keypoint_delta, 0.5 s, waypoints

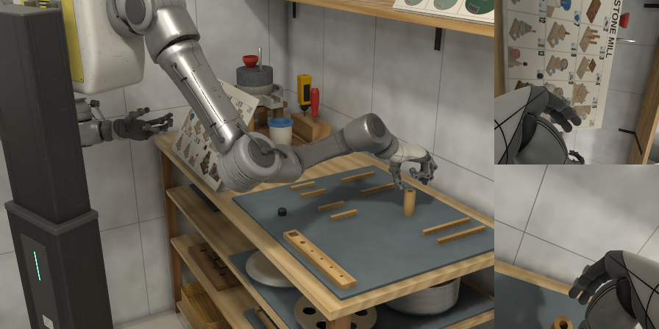R 408 616 1373, 20 96 21, 95 -24 18, 44, tips 14 21 134, 26 80 136, 7 81 135, -11 44 71. L -280 490 1628, 77 -49 -40, -63 -52 -58, 73, tips 11 -6 134, 26 -95 135, 7 -96 136, -11 -44 71. Base. Camera 1520, -1 37 93, 100 3 0

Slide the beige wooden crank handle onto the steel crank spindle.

R498515501505498501496500500t501502500i500499500m500499500r500500499 L500500500497498497503502502t500500500i500500500m500500500r500500500 B500500500
